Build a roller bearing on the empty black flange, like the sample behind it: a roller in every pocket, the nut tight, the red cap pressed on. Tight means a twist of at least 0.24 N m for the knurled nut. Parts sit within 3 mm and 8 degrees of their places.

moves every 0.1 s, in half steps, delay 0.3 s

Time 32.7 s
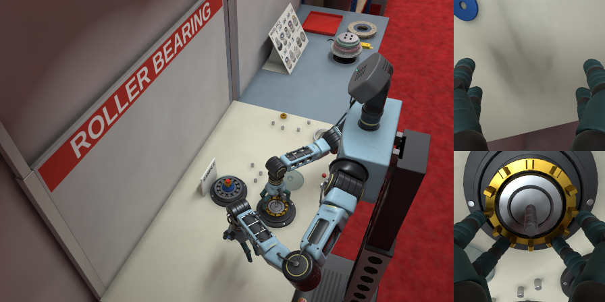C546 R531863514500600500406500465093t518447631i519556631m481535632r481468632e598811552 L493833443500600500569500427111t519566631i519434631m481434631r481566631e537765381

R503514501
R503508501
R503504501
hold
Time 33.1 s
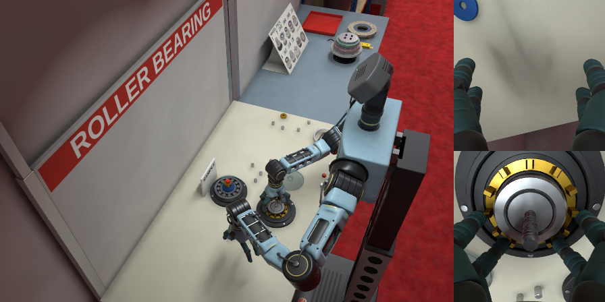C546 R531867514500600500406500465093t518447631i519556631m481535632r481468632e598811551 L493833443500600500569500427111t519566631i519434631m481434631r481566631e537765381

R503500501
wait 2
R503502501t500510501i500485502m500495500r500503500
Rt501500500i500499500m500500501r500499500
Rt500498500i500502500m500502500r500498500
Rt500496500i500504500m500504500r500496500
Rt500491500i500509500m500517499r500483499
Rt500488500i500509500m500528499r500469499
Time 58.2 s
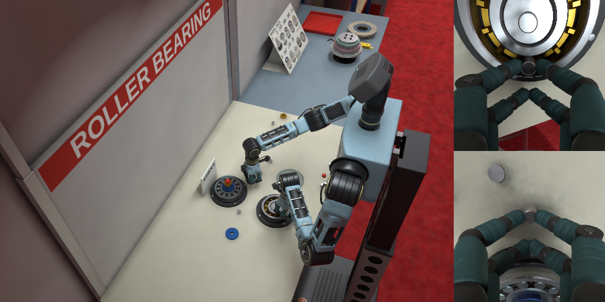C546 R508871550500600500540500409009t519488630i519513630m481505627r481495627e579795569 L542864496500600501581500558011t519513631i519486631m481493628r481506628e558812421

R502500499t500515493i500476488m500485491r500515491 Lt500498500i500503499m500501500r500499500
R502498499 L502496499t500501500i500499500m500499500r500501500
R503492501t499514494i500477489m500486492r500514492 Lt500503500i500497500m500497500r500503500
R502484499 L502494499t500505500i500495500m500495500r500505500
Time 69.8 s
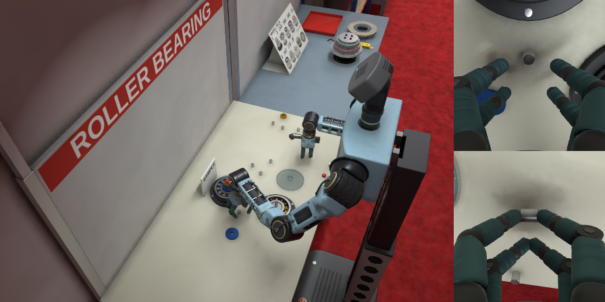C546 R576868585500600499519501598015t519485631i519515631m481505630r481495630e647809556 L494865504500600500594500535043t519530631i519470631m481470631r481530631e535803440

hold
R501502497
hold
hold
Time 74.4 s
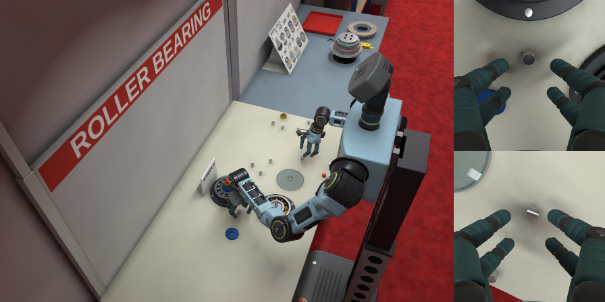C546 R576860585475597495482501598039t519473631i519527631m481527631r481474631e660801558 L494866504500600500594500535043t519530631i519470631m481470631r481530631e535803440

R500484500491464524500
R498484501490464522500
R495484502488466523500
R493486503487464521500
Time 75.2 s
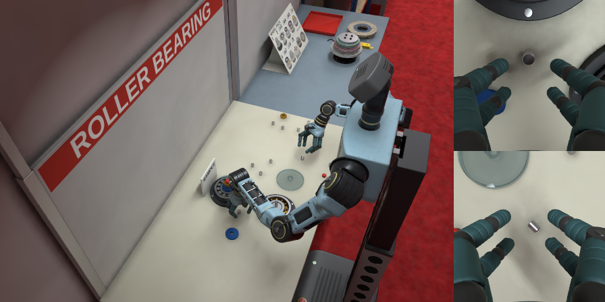C546 R575855586457585470444500583039t519473631i519527631m481527631r481473631e665795565 L494865504500600500594500535043t519530631i519470631m481470631r481530631e535803440

R493514503482466519500
R496516502481464517500
R496516502480464515500
R498518501480464513500
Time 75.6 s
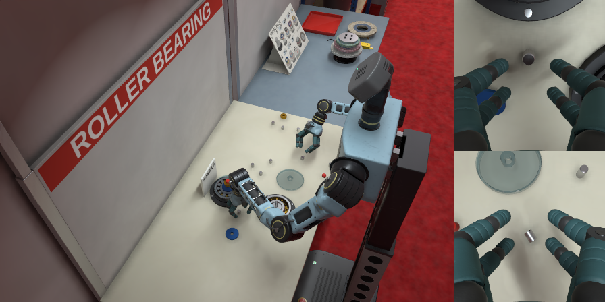C546 R573856586456578456430500571039t519473631i519527631m481527631r481473631e660796570 L494865504500600500594500535043t519530631i519470631m481470631r481530631e535803440

R498516501480466513500
R498516501479466511500
R498514501479466511500
R498512501480466509500
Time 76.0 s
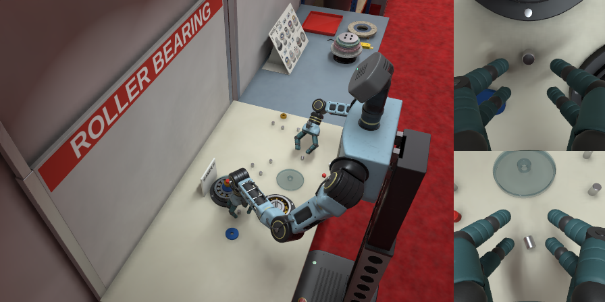C546 R572859586461566436415501552039t519473631i519527631m481527631r481473631e652798576 L494865504500600500594500535043t519530631i519470631m481470631r481530631e535803439

R500508500484470507500
R500504500487476506500
hold
R501500497496492502500
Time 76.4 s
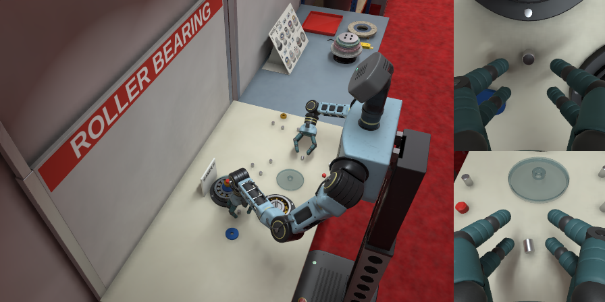C546 R572862586471554421406500534039t519473631i519527631m481527631r481473631e641800581 L494865504500600500594500535043t519530631i519470631m481470631r481530631e535803439

hold
hold
hold
hold
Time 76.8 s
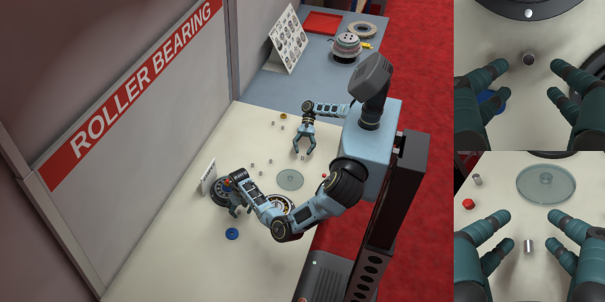C546 R572862587477550416403500526039t519473631i519527631m481527631r481473631e634801584 L494865504500600500594500535043t519530631i519470631m481470631r481530631e535803439

R501514497
R501528497501502497500
R501534497
R501530497
R503522497
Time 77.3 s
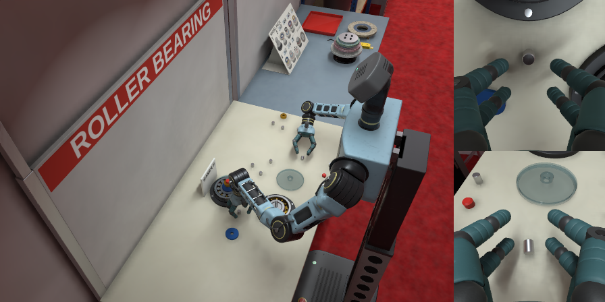C546 R572863586478550416403500526039t519473631i519527631m481527631r481473631e633801584 L494865504500600500594500535043t519530631i519470631m481470631r481530631e535803439

R501514497
hold
hold
hold
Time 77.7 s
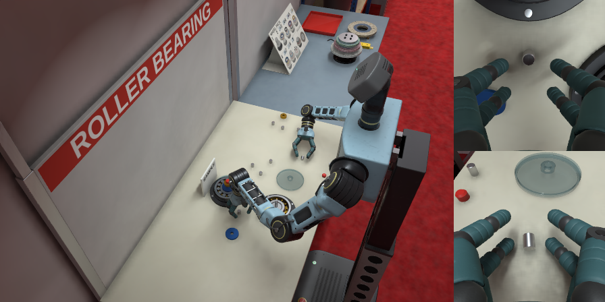C546 R572868586477550416404501527039t519473631i519527631m481527631r481473631e630802584 L494865504500600500594500535043t519530631i519470631m481470631r481530631e535803439

hold
R501498497501500502500t500505500i500495500m500495500r500505500
hold
Rt500505500i500495500m500495500
Rt500505500i500494500m500495500r500505500
Rt500505500i500495500m500495500r500505500
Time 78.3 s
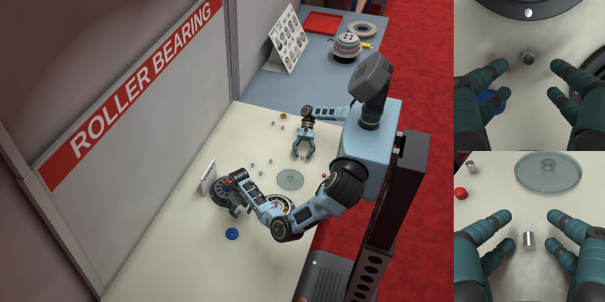C546 R572869586477550417404500527034t519475631i519525631m481525631r481475631e629802584 L494866504500600500594500535043t519530631i519470631m481470631r481530631e535803439

Rt500505500i500495500m500495500
Rt500505500i500494500m500495500r500505500
Rt500505500i500495500m500495500r500504500
Rt500505500i500495500m500495500r500504500
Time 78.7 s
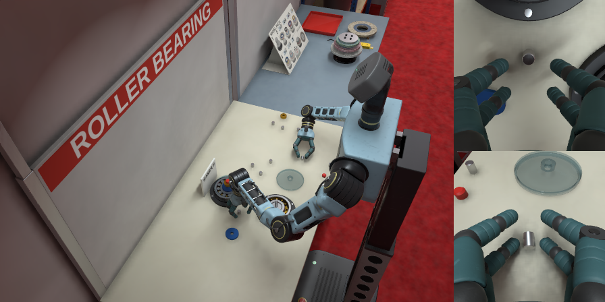C546 R572869586477550417404500527022t519481631i519519631m481519631r481481631e629802584 L494865504500600500594500535043t519530631i519470631m481470631r481530631e535803439

Rt500505500i500494500m500495500r500505500
Rt500505500i500495500m500499500
Rt500505500i500494500m500501500r500499500
Rt500505500i500494500r500499500
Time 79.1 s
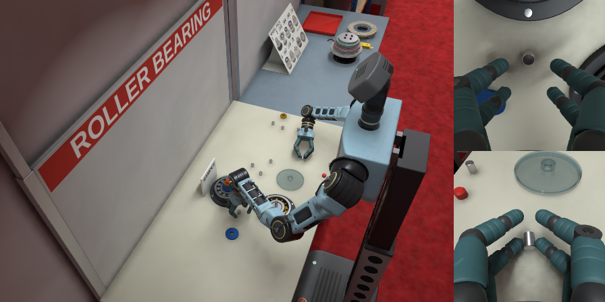C546 R572869586477550417404500527010t519487631i519514631m481515631r481485631e629802584 L494865504500600500594500535043t519530631i519470631m481470631r481530631e535803439

R501498497t500505500i500494500
R501494497t500502499i500496498m500493498r500507498
R501488497t499505496i500490494m500486495r500514495
R501482497500498500500t499501498i500497497m500493498r500507498
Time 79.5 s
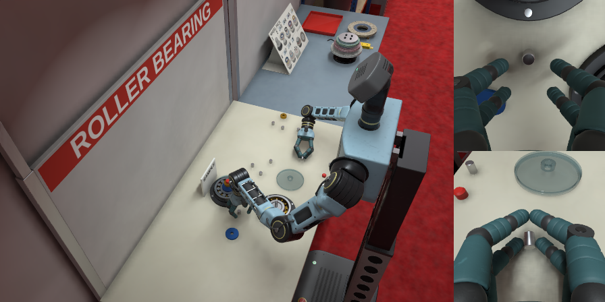C546 R572869586477550417404500527000t519493631i519507632m481515632r481485631e629802584 L494865504500600500594500535043t519530631i519470631m481470631r481530631e535803439

R501478497506498499500
R501476493518500496500t500501500
R500478491532500493500i500497499
R500484489539500489500
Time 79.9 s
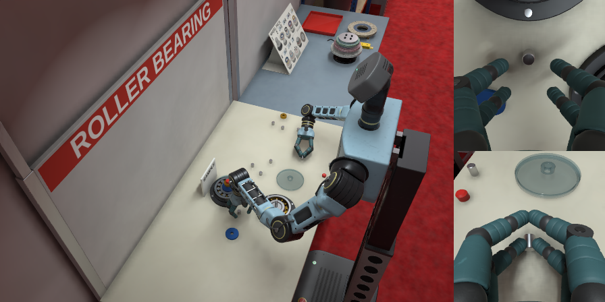C546 R572867586477550417403500526000t518493630i519506630m481510630r481490630e630802584 L494865504500600500594500535043t519530631i519470631m481470631r481530631e535803439

R499490487541500489500t500502501i500499501m500500502r500500502
R497496488541500489500t500503501i500498501m500499502r500501502
R497498488542500491500t500503500m500498501r500502501
R500500489542500491500m500496500r500504500
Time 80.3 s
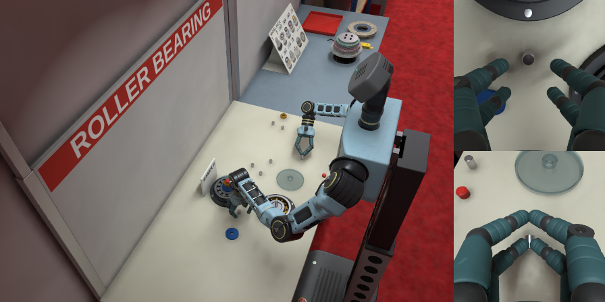C546 R572865586481566427403500526000t518493631i519507630m481508629r481492630e639800583 L494865504500600500594500535043t519530631i519470631m481470631r481530631e535803439

R499500487542500491500t500505498i500493497m500495498r500505498
R499502487541500489500i500492497m500495498r500505498
R500502489541500489500
R498502490541500489500
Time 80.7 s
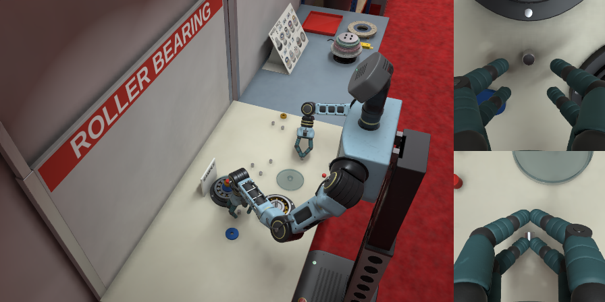C546 R572865585486583446403500526000t518494632i519507632m481507631r481493631e645797583 L494866504500600500594500535043t519530631i519470631m481470631r481530631e535803440

R498502490542500490500
R498504490544500490500
R500504489544500490500t500504498i500493497
R499504492544500490500i500494497
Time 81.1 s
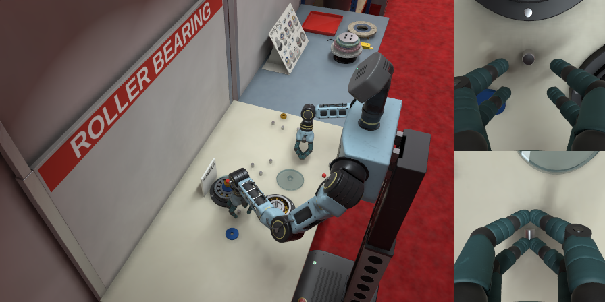C546 R571866584491593465403500526000t518495632i519507632m481506631r481494631e648796584 L494865504500600500594500535043t519530631i519470631m481470631r481530631e535803439

R499504492542500490500
R499504492542500490500t500503498
R499506494535502491500m500496498
R500510496524502494500
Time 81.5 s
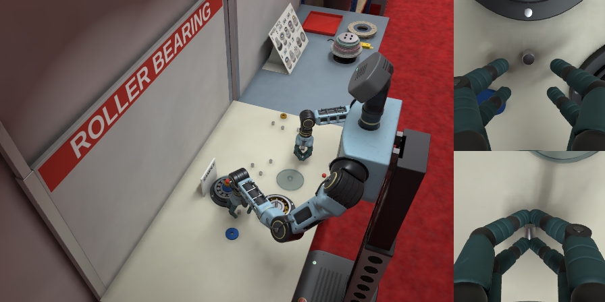C546 R571867583497599489403500526000t518495631i519507632m481506631r481494631e648796583 L494865504500600500594500535043t519530631i519470631m481470631r481530631e535803439

R500512496i500495497r500504498
hold
hold
Rt500503499
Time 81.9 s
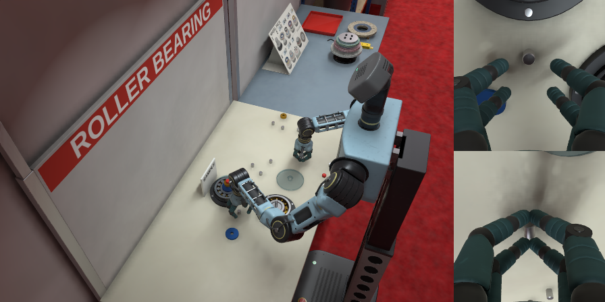C546 R571868583502599510403500526000t518494631i519507632m481506631r481494631e645798582 L494865504500600500594500535043t519530631i519470631m481470631r481530631e535803439

R502500499
Rt500502499i500495498
Rm500497498
R501504497r500503498
R501508497
R501510497
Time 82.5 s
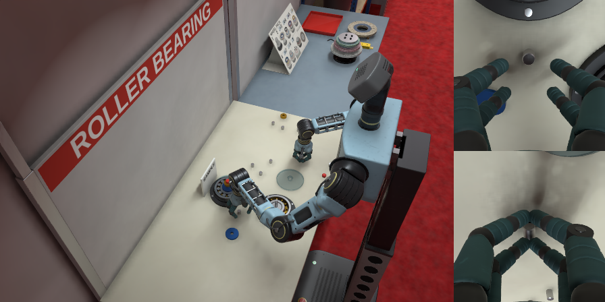C546 R571870583503599512404500526000t518494631i519507631m481506631r481494631e644799581 L494866504500600500594500535043t519530631i519470631m481470631r481530631e535803439

R501508497i500496498
R502508499
R502498499
Rr500504499
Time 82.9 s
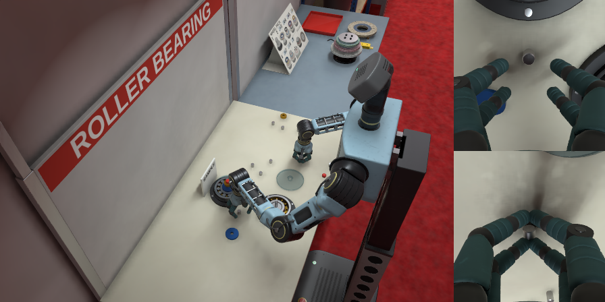C546 R571871583503599512404500526000t518494631i519507631m481507630r481493630e644799581 L494865504500600500594500535043t519530631i519470631m481470631r481530631e535803439

Rm500496499
hold
hold
Rt500502499
Rt500499499i500498499m500498499r500502499
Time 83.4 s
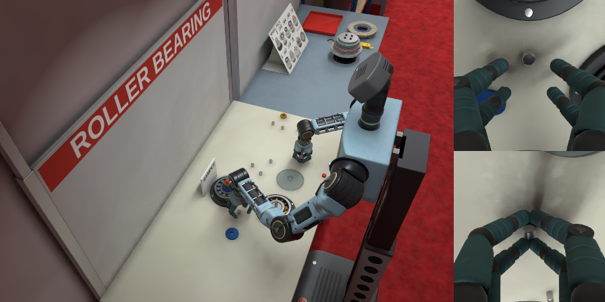C546 R571871583503599512404500526000t518494631i519507631m481507630r481493630e644799581 L494866504500600500594500535043t519530631i519470631m481470631r481530631e535803440

Rt500490500i500508500m500507500r500493500
Rt500480501i500519501m500517501r500483501
Rt500479501i500522501m500519501r500480501
Rt500486500i500516500
Ri500507500m500508500r500492500
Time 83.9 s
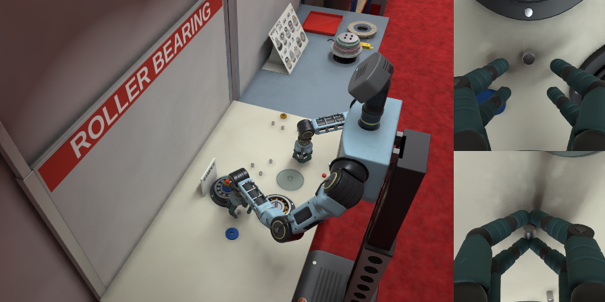C546 R571871583503599512404500526000t518493630i519507631m481507630r481493630e644799581 L494865504500600500594500535043t519530631i519470631m481470631r481530631e535803439

Rt500499500
Rt500501500
hold
hold
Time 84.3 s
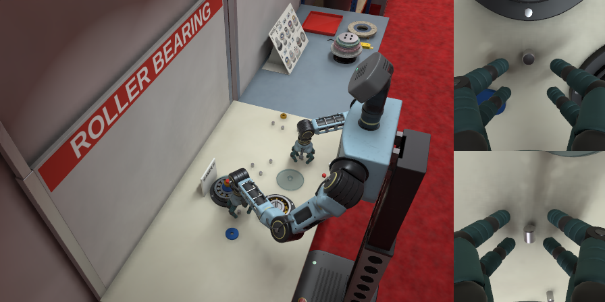C546 R571871583503599512404500526040t518471631i519528632m481525631r481474631e644799581 L494865504500600500594500535043t519530631i519470631m481470631r481530631e535803439

R501498497t500501500
Rt500501500i500499500
R501494497
R502488499
R503478503498498501500
R504470509494498501500
R507470521490500502500
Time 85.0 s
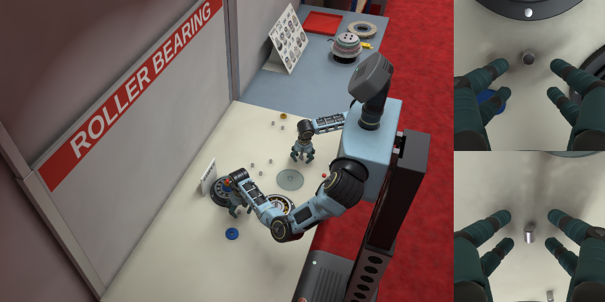C546 R571870583503599512404500526039t518473631i519527632m481527631r481473631e644799581 L494865504500600500594500535043t519530631i519470631m481470631r481530631e535803439

R512476536486500502500
R514484542486500502500
R511492541486500504500
R508496529
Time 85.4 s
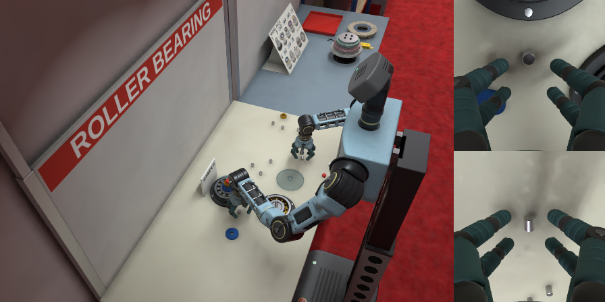C546 R571866584502600509403500526038t518473631i519527632m481527631r481473631e646797583 L494865504500600500594500535043t519530631i519470631m481470631r481530631e535803439

hold
hold
hold
R501498497500500500500
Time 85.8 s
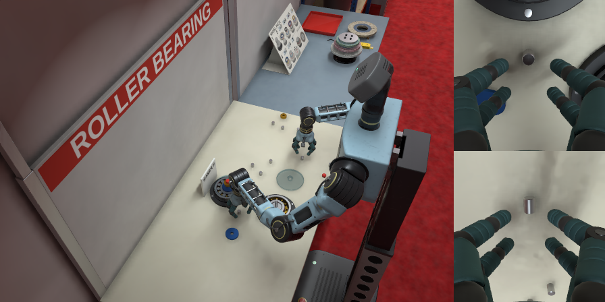C546 R573865591500600500403500526038t518473631i519527632m481527631r481473631e648793586 L494865504500600500594500535043t519530631i519470631m481470631r481530631e535803439

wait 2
R502496499490500502500t500501500i500498500m500499500r500501500
R502494499478500505500t500504499i500492498m500493498r500507498
R502492499469500509500t500504500i500496500m500496500r500504500
R502492499463500510500t500505499i500492498m500492498r500508498
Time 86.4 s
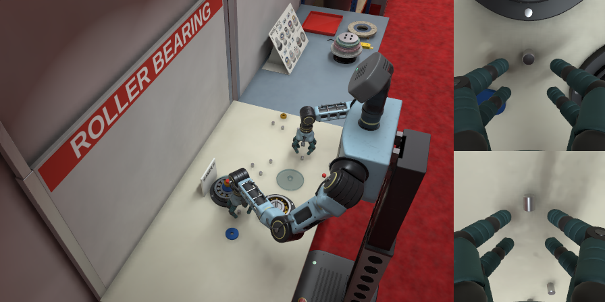C546 R573865592500600500403500526038t518473631i519527632m481527631r481473631e648793586 L494865504500600500594500535043t519530631i519470631m481470631r481530631e535803439

R500490496459498511500t500499500i500499500m500501500r500499500
R499490494459498511500t500500501i500501500m500501500r500499500
R498492490459500511500t500499501m500502501
R497496488459500511500m500501501r500499501
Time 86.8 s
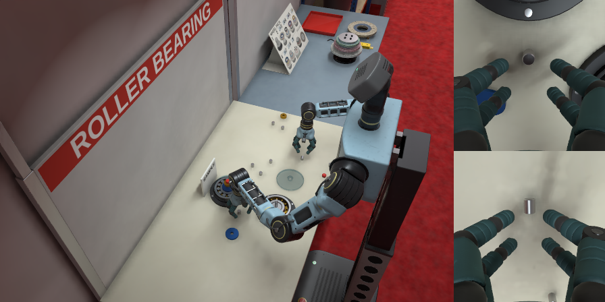C546 R573864591496599485403500526029t518477631i519522631m481522631r481478631e649792587 L494865504500600500594500535043t519530631i519470631m481470631r481530631e535803439

R499498487459500511500
R499500487459500511500
R497502488459500511500
R497504488459500511500
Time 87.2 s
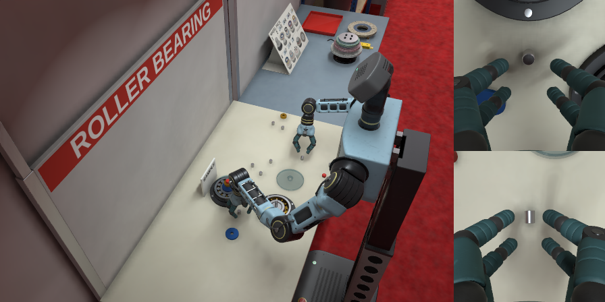C546 R573862590491593464403500525029t518477631i519522631m481523631r481477630e648793587 L494865504500600500594500535043t519530631i519470631m481470631r481530631e535803439

R497506488459500511500
R498506490459500511500
R499508492459498511500
R500508496461498511500
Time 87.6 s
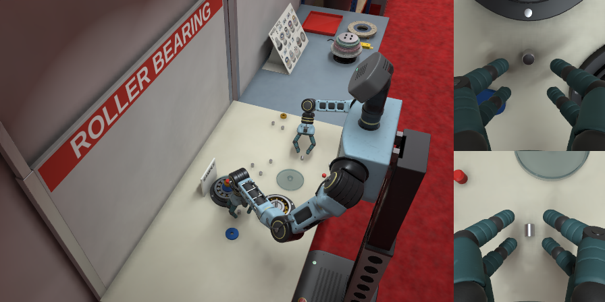C546 R572863588485579440403500525030t518477631i519522631m481523631r481477631e645796585 L494865504500600500594500535043t519530631i519470631m481470631r481530631e535803439

R500508496466500508500
R501506497475500507500
R500502496485500505500
hold
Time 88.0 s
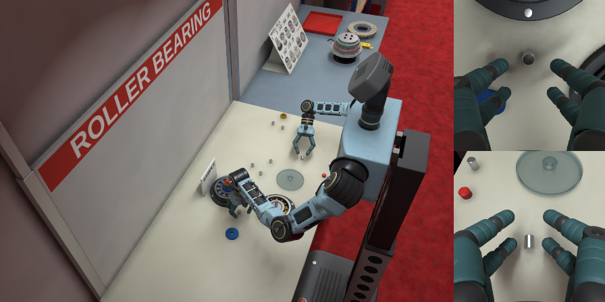C546 R572864586481560423403500524030t518477631i519522631m481523631r481477631e637799585 L494865504500600500594500535043t519530631i519470631m481470631r481530631e535803439

hold
hold
hold
R504510500500502500500
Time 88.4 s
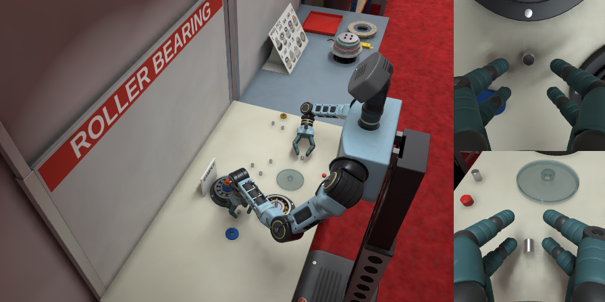C546 R572864586479550416403500524030t518477631i519522631m481523631r481477631e632801585 L494866504500600500594500535043t519530631i519470631m481470631r481530631e535803439

R504518500499504498500
R503522501
R502520499
R502516499
R501512497
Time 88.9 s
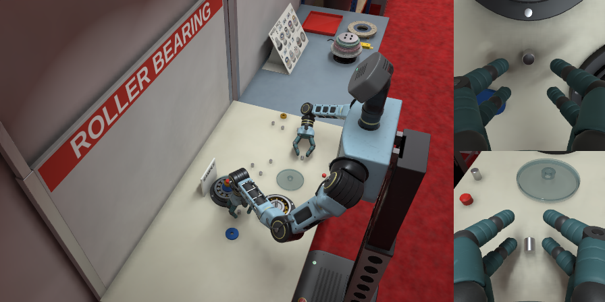C546 R572866586478550416403500525030t518477631i519522631m481523631r481477631e631801585 L494865504500600500594500535043t519530631i519470631m481470631r481530631e535803439

hold
hold
hold
hold
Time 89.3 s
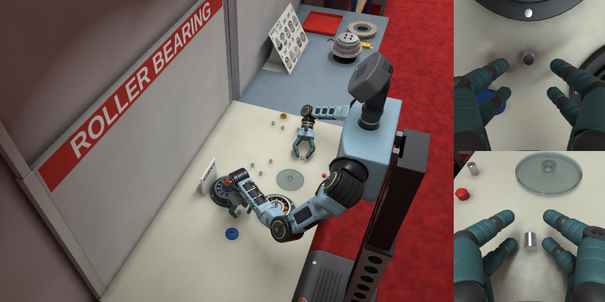C546 R572869586478549416403501526030t518477631i519522631m481523631r481477631e629802584 L494865504500600500594500535043t519530631i519470631m481470631r481530631e535803439

R501498497501500502500t500506500i500496500m500495500r500505500
hold
Rt500506500i500496500m500495500r500505500
Rt500506500i500496500m500495500r500505500
Rt500506500i500496500m500495500r500505500
Rt500506500i500496500m500495500r500505500
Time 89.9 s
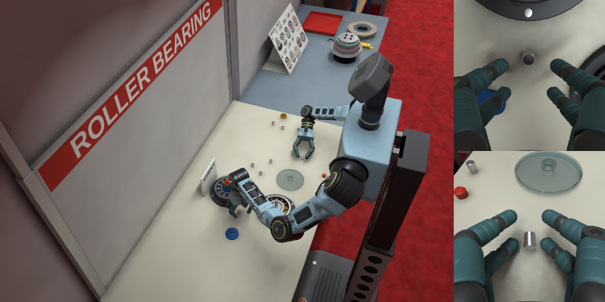C546 R572869586477550416403500526024t518481632i519520631m481520631r481480631e629802584 L494865504500600500594500535043t519530631i519470631m481470631r481530631e535803439

Rt500506499i500496500m500495500r500505500
Rt500506500i500496501m500499500r500501500
Rt500506500i500496501
Ri500495500m500500499
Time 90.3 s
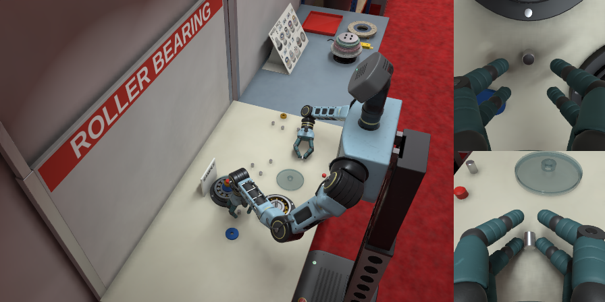C546 R572869586477550416403500526012t518488632i519516631m481515631r481485631e629802584 L494865504500600500594500535043t519530631i519470631m481470631r481530631e535803439

Ri500494499
Ri500494500
R501498497502500499500t500501500i500494500
Rt500503498i500497498m500496498r500505498
